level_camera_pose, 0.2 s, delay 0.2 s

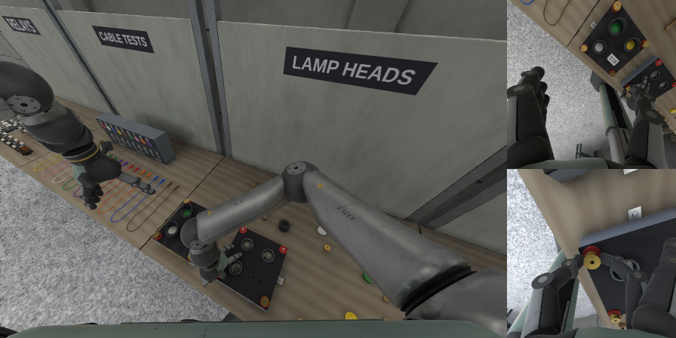R -131 719 153, 0 100 0, 64 0 76, 20, tips 0 -19 145, 23 99 132, 0 18 147, -23 98 133. L -381 411 286, 0 100 -1, 98 0 18, 126, tips 0 76 145, 23 -74 147, 0 -74 147, -23 -74 147. Base. Camera 801, 0 73 69, 100 0 0
R467680288500600500564500576020t500500500i500500500m500500500r500500500 L405603321500600499598500518126t500500500i500500500m500500500r500500500 B500500500

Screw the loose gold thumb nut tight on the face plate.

R467680288500600500600500500005t500513495i500490508m500481493r500491506
